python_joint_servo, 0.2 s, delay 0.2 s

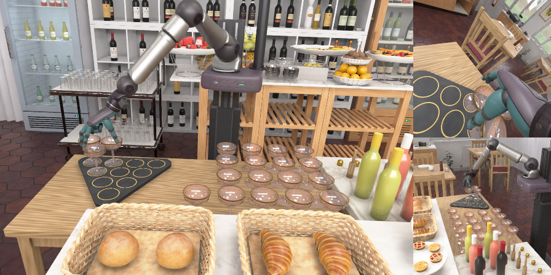R joints 21 65 -25 79 27 6 8, 558 -406 159, 1 0 -100, 51 -86 0, 96, tips 15 -13 123, 23 106 124, 6 106 126, -10 40 66, -22 39 59. Torso joints 817. Base. Camera 1530 151 639, -91 -14 -39, -17 98 4
arm.servo_j([0.365, 1.130, -0.430, 1.386, 0.473, 0.103, 0.137])
arm.gripper.move(0.096)
arm.move_thumb(0.015, -0.013, 0.123)
arm.move_index(0.023, 0.106, 0.124)
arm.move_middle(0.006, 0.106, 0.126)
arm.move_ring(-0.010, 0.040, 0.066)
arm.move_little(-0.022, 0.039, 0.059)
torso.move(0.817)
base.move(0.000, 0.000, 0.000)

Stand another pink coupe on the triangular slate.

arm.servo_j([0.237, 1.051, -0.342, 1.501, 0.416, 0.023, 0.081])
arm.move_thumb(0.015, -0.012, 0.124)
arm.move_little(-0.021, 0.039, 0.059)
